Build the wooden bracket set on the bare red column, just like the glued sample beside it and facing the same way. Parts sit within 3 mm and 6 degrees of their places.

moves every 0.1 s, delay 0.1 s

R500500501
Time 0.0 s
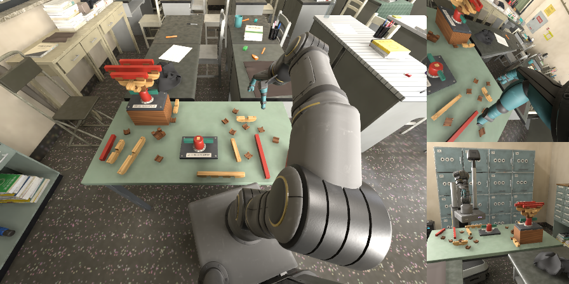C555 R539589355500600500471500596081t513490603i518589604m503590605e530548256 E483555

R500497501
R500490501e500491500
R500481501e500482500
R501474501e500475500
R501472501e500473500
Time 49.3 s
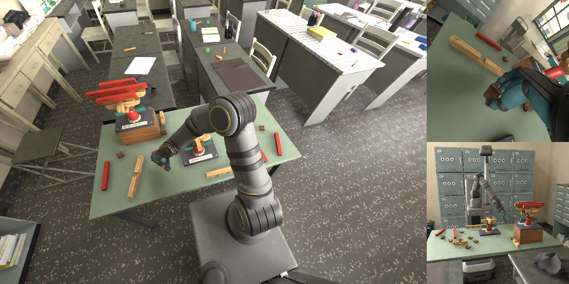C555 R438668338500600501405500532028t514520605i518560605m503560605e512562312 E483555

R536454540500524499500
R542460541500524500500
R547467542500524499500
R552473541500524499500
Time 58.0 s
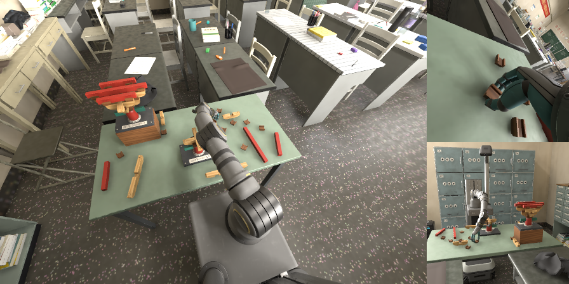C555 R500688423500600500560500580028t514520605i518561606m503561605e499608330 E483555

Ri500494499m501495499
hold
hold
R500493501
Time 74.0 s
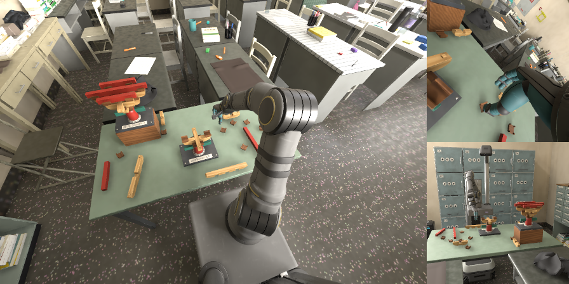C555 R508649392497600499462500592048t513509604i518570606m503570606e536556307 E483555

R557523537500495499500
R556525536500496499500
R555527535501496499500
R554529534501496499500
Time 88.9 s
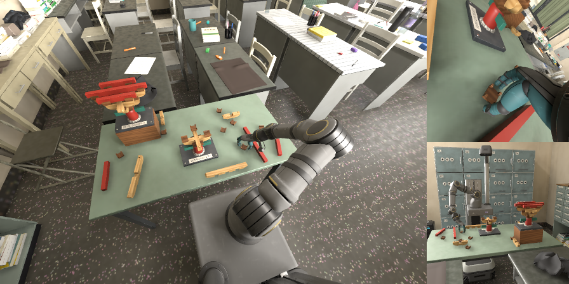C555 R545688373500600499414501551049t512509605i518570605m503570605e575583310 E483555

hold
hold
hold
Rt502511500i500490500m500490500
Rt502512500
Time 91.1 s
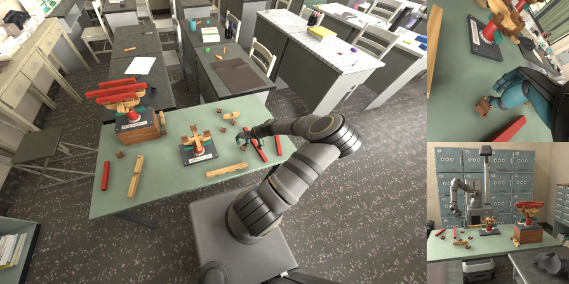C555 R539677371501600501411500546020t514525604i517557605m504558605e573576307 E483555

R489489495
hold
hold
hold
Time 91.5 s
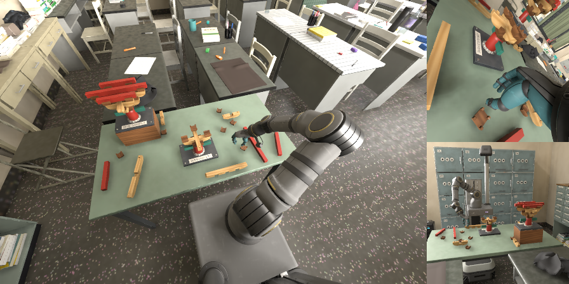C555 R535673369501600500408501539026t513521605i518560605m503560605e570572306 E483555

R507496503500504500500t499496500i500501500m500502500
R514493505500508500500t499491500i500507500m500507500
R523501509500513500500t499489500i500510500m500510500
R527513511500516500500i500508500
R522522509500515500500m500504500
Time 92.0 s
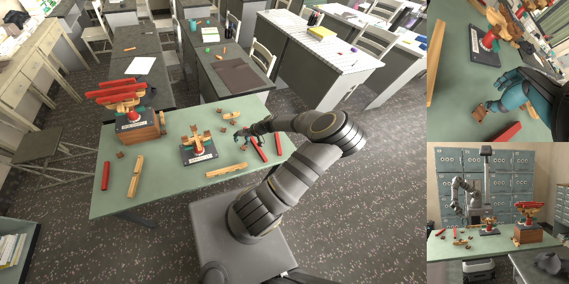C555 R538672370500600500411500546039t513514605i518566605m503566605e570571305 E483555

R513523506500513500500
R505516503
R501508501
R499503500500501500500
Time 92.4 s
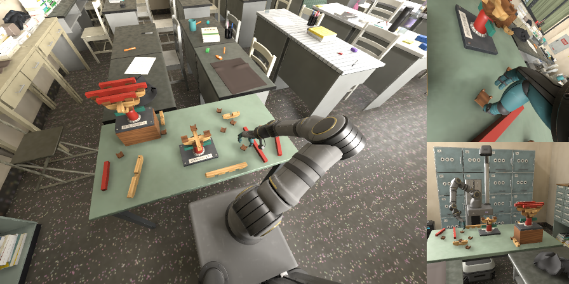C555 R544679373500600500420500559047t512510605i518570605m503569605e573576306 E483555

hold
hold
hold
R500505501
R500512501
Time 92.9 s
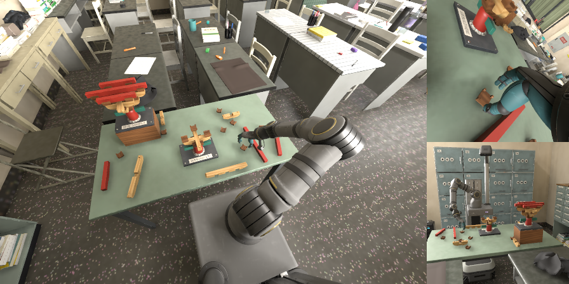C555 R544680373500600499420500560047t512510605i518570605m503569605e574577306 E483555

R500517501
R500519500
R500517500
R500515500
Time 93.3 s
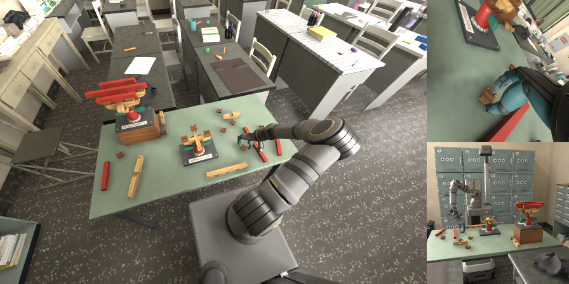C555 R544685373500600499420500560047t512510605i518570605m503569605e575580307 E483555

R500510500
hold
hold
hold
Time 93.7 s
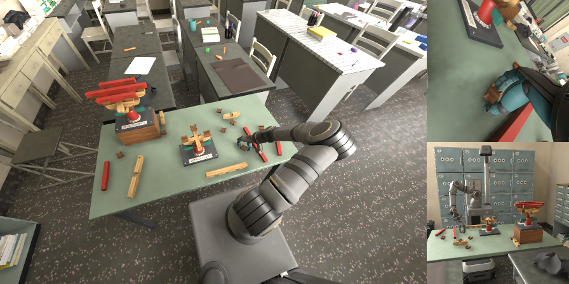C555 R544689373500600499420500560047t512510605i518570605m503569605e576583309 E483555

hold
Rt502511500i500490500m500491500
hold
Rm500492500
hold
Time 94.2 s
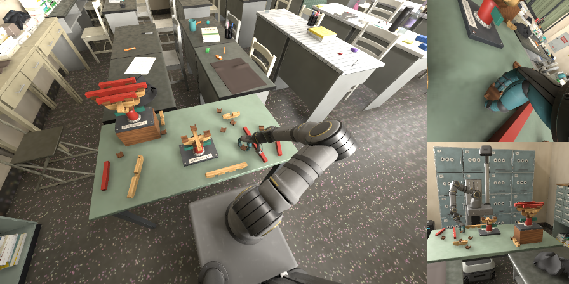C555 R544689373500600500420500560034t514517605i518563605m503563605e576583309 E483555

Rt500504499
Rt500505499i499497500m500498499
Ri499496500m500497499
Ri499495500m500496499
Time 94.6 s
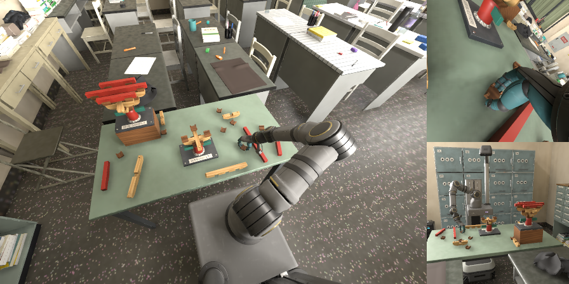C555 R544689373500600500420500560029t514519605i518561605m503561605e576583309 E483555

hold
Ri500495499
hold
hold
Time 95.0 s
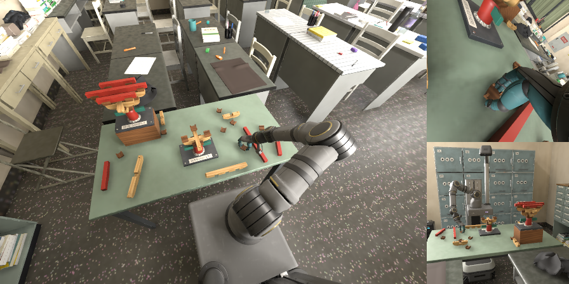C555 R544689373500600500420500560028t514518605i517559606m503559605e576583309 E483555

R500493500
R499485500500499500500
R496475499500495500500
R492468497500491500500
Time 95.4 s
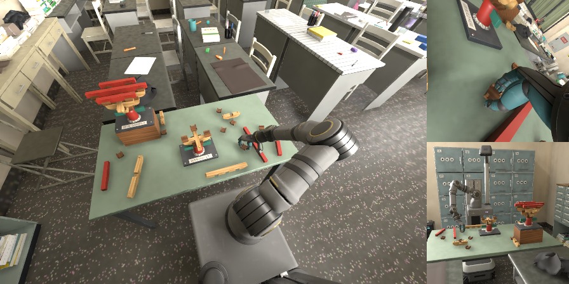C555 R544686373500600500420500560028t514518605i517559605m503559605e576582308 E483555

R486466494500488500500
R483469492500487500500
R486479494
hold
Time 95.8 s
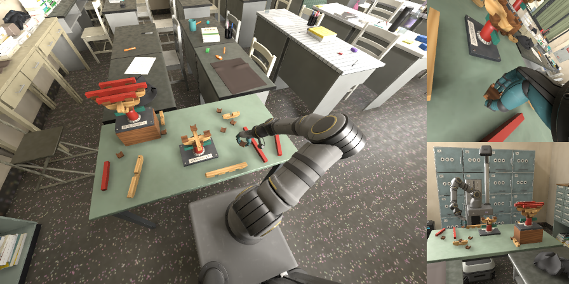C555 R540675371500600500413500549028t514518605i517559605m503559605e572574305 E483555

hold
R499499500
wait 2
R490489496499494500500
R478477491499488500500
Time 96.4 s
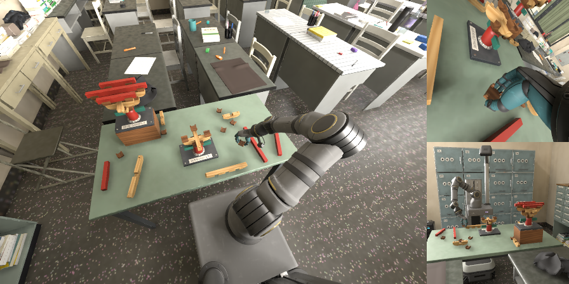C555 R539674370500600500412500547028t514518605i517559605m503559605e571573305 E483555

R464466486499482500500
R456461483499479501500
R450461481498477501500
R446463481498477501500
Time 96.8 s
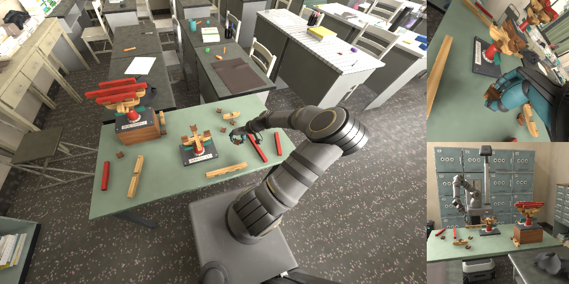C555 R529664366500600499405501531028t514518605i517559605m503559605e566566303 E483555

R443466481498476501500
R441469481498476501500
R440473481498476500500
R439478482499477500500
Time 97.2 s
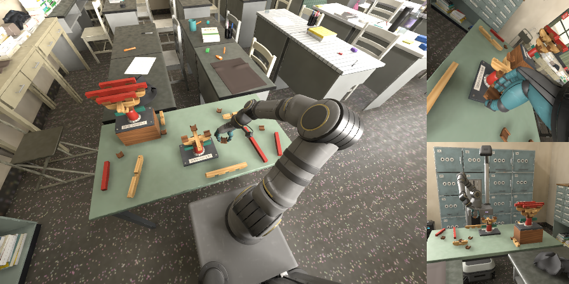C555 R513654360500600498400500507028t514518605i517559605m503559605e558561303 E483555

R439487485499478500500
R443495488499479501500
R457506492499484501500
R473512496500489501500
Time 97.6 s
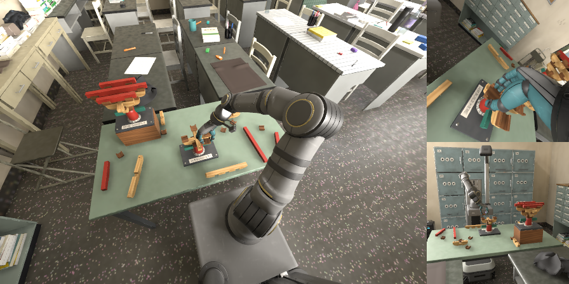C555 R490647354501600496403500477028t514518605i517559605m503559605e551560308 E483555

R487511499
hold
R499502500500499500500
hold
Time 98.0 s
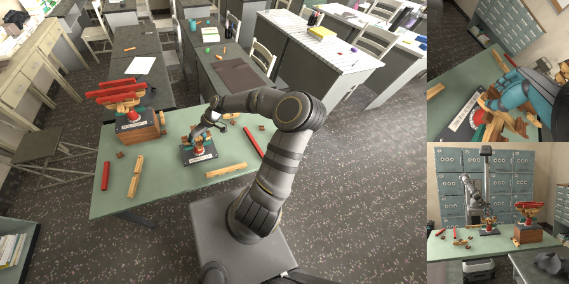C555 R483650353501600496405500468028t514518605i517559605m503559605e548564313 E483555

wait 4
R501500501
hold
hold
R501499500
hold
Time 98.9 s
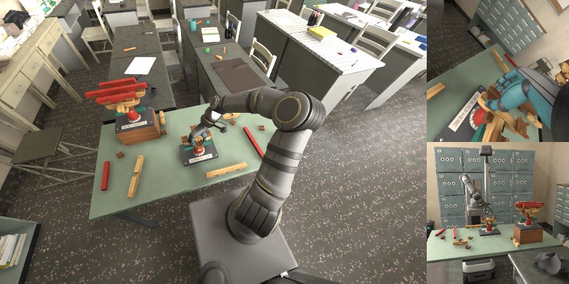C555 R483650353501600496405500467028t514518605i517559605m503559605e548564313 E483555

hold
hold
R500503500
R500507500
R500509500
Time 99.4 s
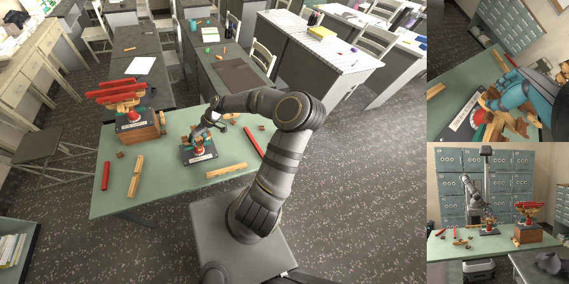C555 R483651353501600496405500467028t514518605i517559605m503559605e548564313 E483555

R500508501
R500507501
R500506501
R500505500
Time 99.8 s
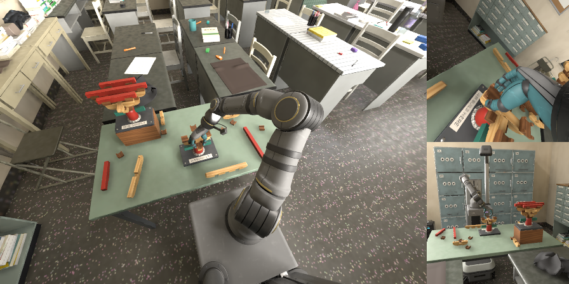C555 R483654353501600496405500467028t514518605i517559605m503559605e548565315 E483555

hold
hold
hold
Rt499494500i500507500m500507500
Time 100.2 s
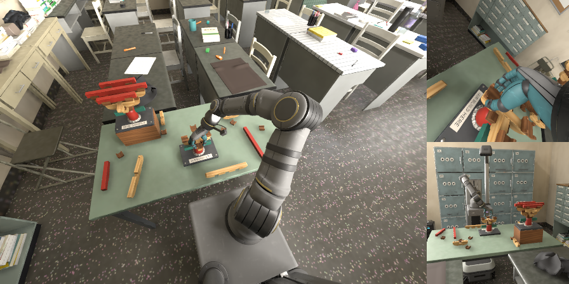C555 R483655353501600496405500467028t514518605i517559605m503559605e549566315 E483555

Rt498486499i500516499m500515499
Rt497484499i499517499m500515499
Rt498492500i500510500m500508500
Rt500501500i500499500m500500501
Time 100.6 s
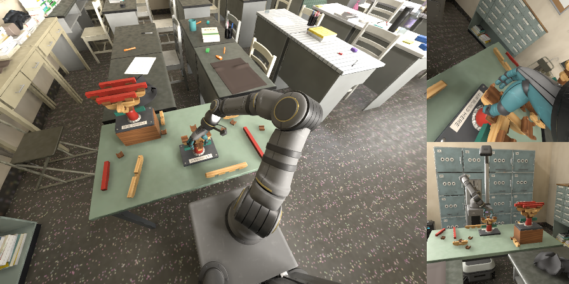C555 R483655353501600496405500467056t512505604i517574605m503573604e549566315 E483555

Rt500505500i501495500m500497500
Rt501505500m500497500
Rm500498500
hold
Rt500501500
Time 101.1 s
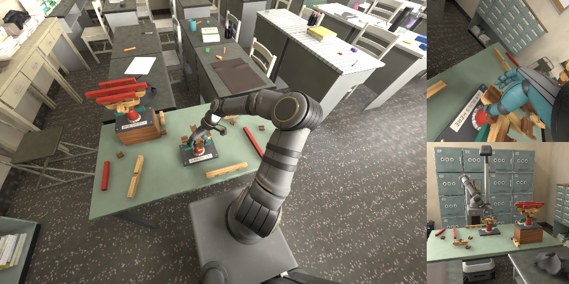C555 R483655353501600496405500467049t512509604i518571605m503571605e549566315 E483555

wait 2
R500490501t501500500i500498500m500499500
R498481500
R487474498m500499500
R472474495
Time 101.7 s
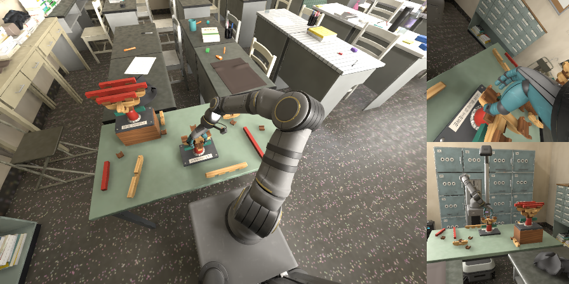C555 R483651353501600496405500468047t513510604i518569605m503569605e548565314 E483555

R455483491500501500500
R443494489500502500500
R436504487501504500500
R434510486501506501500
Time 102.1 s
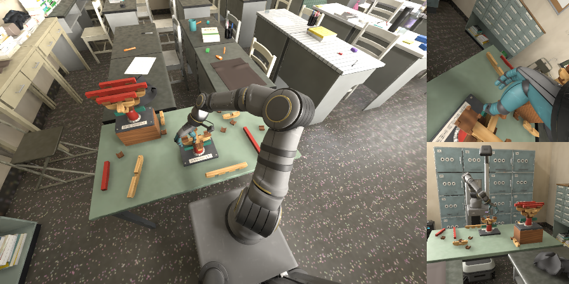C555 R468646350502600496405500469046t513510604i518569605m503569605e542562314 E483555

R434515485501508501500
R434519485501509501500
R435522485502509501500
R436524485502508501500
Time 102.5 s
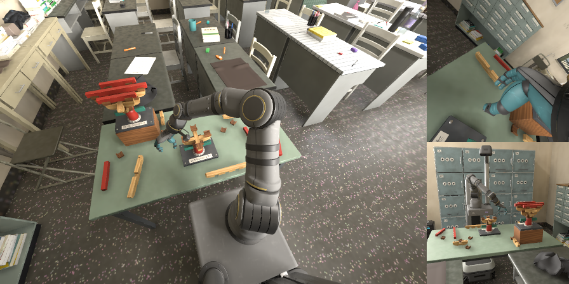C555 R445651345501600497403501477046t513510604i518569605m503569605e530565319 E483555

R437526485502508501500
R439528485502508501500
R440530484502509501500
R441532484502509501500
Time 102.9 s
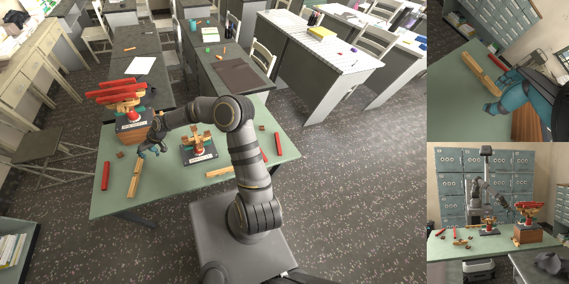C555 R424660340501600498401501486046t513510604i518569605m503569605e513571321 E483555

R445534484502508501500
R451535486501506501500
R464531489
R476526493
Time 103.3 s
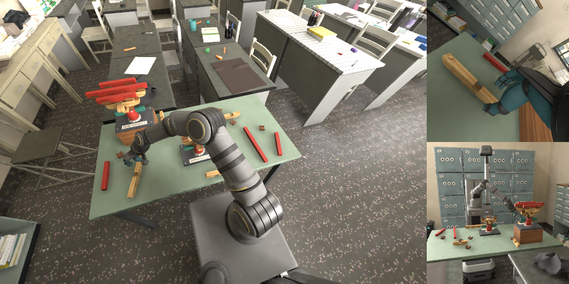C555 R406671334500600499400500495046t513510604i518569605m503569605e496580319 E483555

R488516497
hold
R499502500
hold
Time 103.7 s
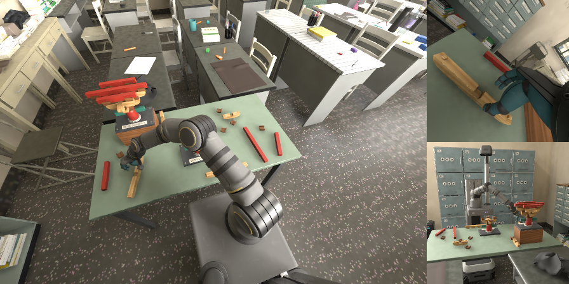C555 R401677333500600499400500495046t513510604i518569605m503569605e490586318 E483555

hold
hold
R501505501t500505500i500495500m500495500
R501512501
R501517501t500501500i500499500m501500500
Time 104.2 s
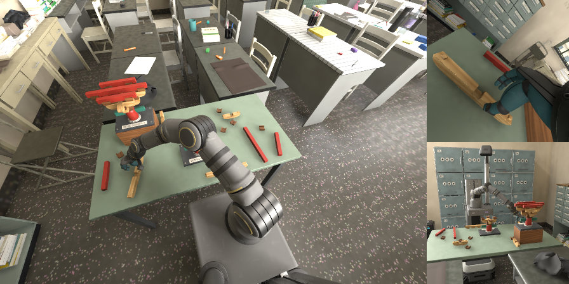C555 R401678333500600500400500495042t513512604i518566605m503567605e489586318 E483555

R501519500501501500500t500510499i500494500m500497500
R501517500t500501500i500499500m500498500
R501515500t500508499i500495500m500496500
R501509500500500500500t500497500i500501500m500499500
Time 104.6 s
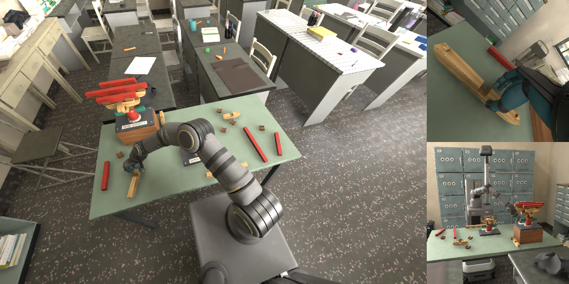C555 R401683333500600500400500496033t513518604i518562605m504564605e488590318 E483555

hold
Rm500501500
Ri500501500
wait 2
Rt501511500i500489500m500489500
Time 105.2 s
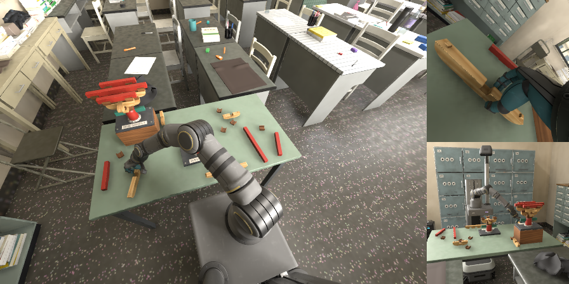C555 R401686333500600500400500496036t513515604i518563605m504563605e488592319 E483555

Rt501512500
Ri500491500
Rt500505500
Rt500506500i500496500m500496500
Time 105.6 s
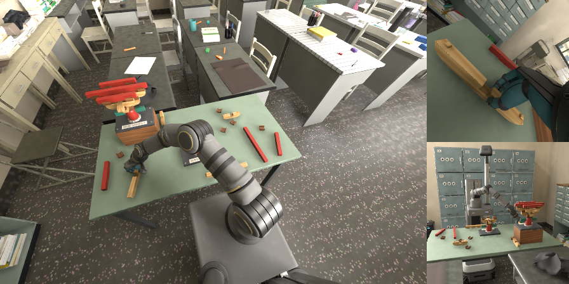C555 R401686333500600500400500496018t514524604i518554605m504554606e488592319 E483555

Rt500509499i500495499m500495499
Rt500511499i499493499m500493499
Rt500514497i499493498m500493497
Rt501516496i499492497m500492496
Rt501517494i500491497m500492495
hold
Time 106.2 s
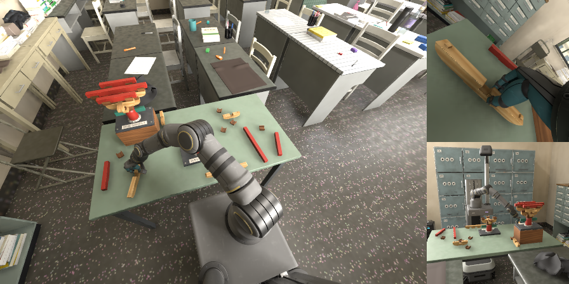C555 R401686333500600500400500496015t513525606i517553606m503553606e488592319 E483555

R501500501
hold
hold
R501493500
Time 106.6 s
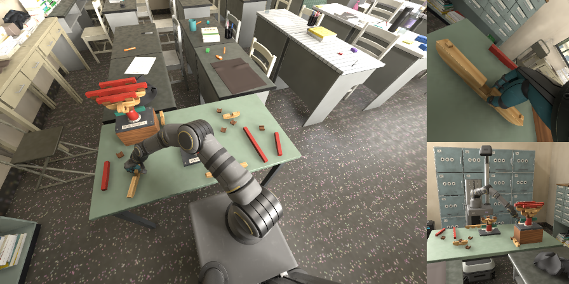C555 R401686333500600500400500496015t513525605i518553606m503553605e488592319 E483555

R501486501
R501476502500504500500
R503470503500508500500
R506466504500510500500
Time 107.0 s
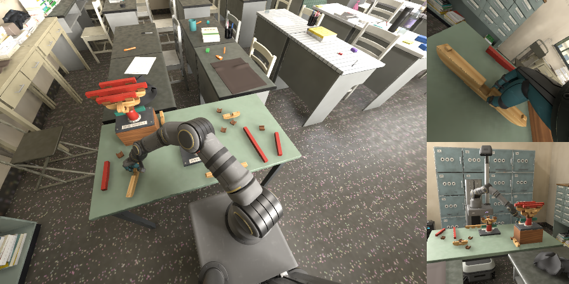C555 R401681333500600500400500498015t514525605i518553606m503552605e488589318 E483555

R508466505500511500500
R508476505500508500500
R505487503
hold
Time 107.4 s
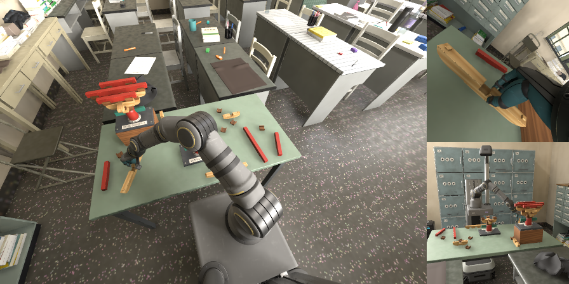C555 R404671335500600500400500509015t514525605i518553606m503552605e490579314 E483555

hold
hold
R508487504499505500500
R517474510499510500500
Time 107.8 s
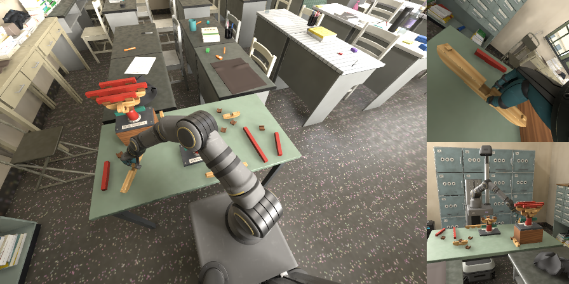C555 R404671335500600500400500510015t514525605i518553606m503552605e490579313 E483555

R529462516498516500500
R538458521498519500500
R544459524497521501500
R549462526497522501500
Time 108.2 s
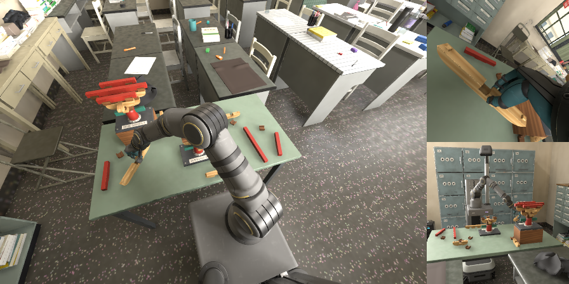C555 R413659340500600498404500528015t514525605i518553606m503552605e496569309 E483555

R553466526497522501500
R555469527497522500500
R557472527497522500500
R558474527498522501500
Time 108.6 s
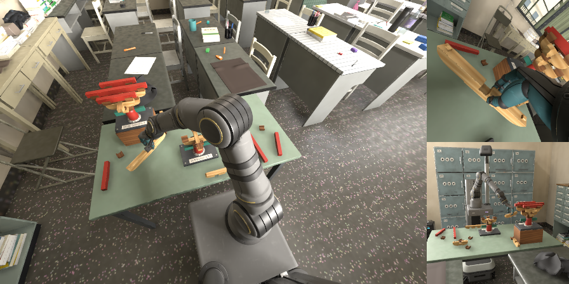C555 R430648349498600495414500551015t514525605i518553606m503552605e506558303 E483555

R559477526498522501500
R560480525498522501500
R561483524498522501500
R562486524499522501500
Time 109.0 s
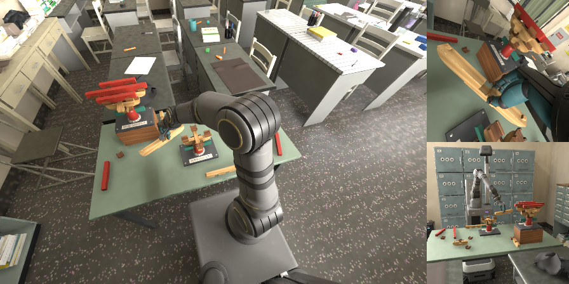C555 R449641357495600494430501571015t514525605i518553606m503552605e515552296 E483555

R563489523499522500500
R563493522499522500500
R561499519499521500500
R556505515500519500500
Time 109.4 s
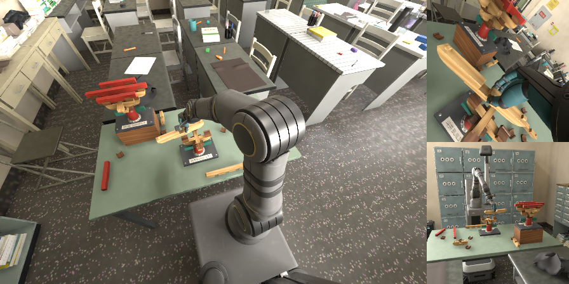C555 R467637364493600495448501585015t514525605i518553606m503552605e521548289 E483555

R541511510500514499500
R526514506500510499500
R513511503
hold
